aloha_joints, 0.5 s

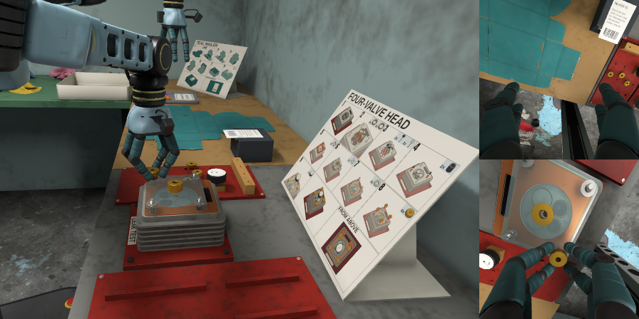R joints 16 91 -31 137 -100 80 42, 321 -310 919, 0 0 -100, -99 -11 0, 13, tips 19 -14 131, 19 15 131, -19 15 131, -19 -15 131. L joints 104 32 -90 83 -79 99 -37, 518 134 1090, 0 0 -100, 0 -100 0, 112, tips 19 66 131, 19 -66 131, -19 -66 131, -19 66 131. Torso joints 714. Base. Camera 155 -934 1213, 47 80 -38, 87 -48 7
[1.809, 0.554, -1.568, 1.457, -1.383, 1.720, -0.653, 1.00, 0.019, 0.066, 0.131, 0.019, -0.066, 0.131, -0.019, -0.066, 0.131, -0.019, 0.066, 0.131, 0.286, 1.584, -0.535, 2.396, -1.752, 1.395, 0.727, 0.11, 0.019, -0.014, 0.131, 0.019, 0.015, 0.131, -0.019, 0.015, 0.131, -0.019, -0.015, 0.131, 0.714, 0.000, 0.000, 0.000]

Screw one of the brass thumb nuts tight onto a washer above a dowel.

[1.809, 0.554, -1.569, 1.457, -1.383, 1.720, -0.653, 1.00, 0.019, 0.066, 0.131, 0.019, -0.066, 0.131, -0.019, -0.066, 0.131, -0.019, 0.066, 0.131, 0.281, 1.578, -0.529, 2.391, -1.751, 1.398, -0.612, 0.11, 0.019, -0.014, 0.131, 0.019, 0.015, 0.131, -0.019, 0.015, 0.131, -0.019, -0.015, 0.131, 0.714, 0.000, 0.000, 0.000]
